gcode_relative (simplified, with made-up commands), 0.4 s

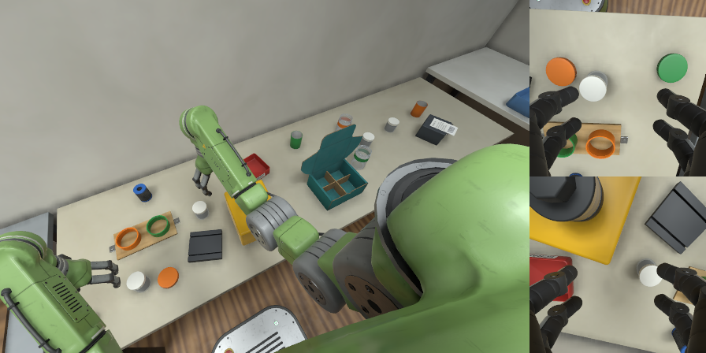R 567 -110 216, -1 -1 -100, -28 96 -1, 80, tips 19 -48 146, 18 48 147, -18 48 147, -18 -48 147. L 421 300 188, 0 0 -100, 0 100 0, 79, tips 18 47 147, 18 -48 147, -18 -48 147, -18 48 147. Base. Camera 96 -35 855, 52 -28 -81, -48 -88 0

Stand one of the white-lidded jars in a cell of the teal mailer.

T1 G91 G1 X27.0 Y69.5 Z-62.0 A0.3 B-0.2 C-12.9 S80.4
T2 G91 G1 X0.3 Y0.2 Z-0.2 A0.0 B0.0 C0.0 S79.2
